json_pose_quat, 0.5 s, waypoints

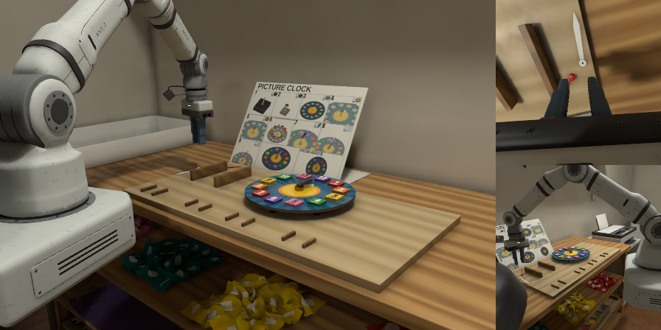R 700 72 916, 0 0 -100, 49 87 0, 24. Base. Camera -443 -612 1201, 88 40 -27, 41 -91 -3
{"arm": {"position": [0.700, 0.072, 0.916], "rotation": [0.002, 0.253, 0.967, -0.001], "gripper": 0.024}, "base": [0.000, 0.000, 0.000]}

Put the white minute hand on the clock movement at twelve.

{"arm": {"position": [0.705, 0.081, 0.854], "rotation": [0.004, 0.217, 0.976, 0.003]}}
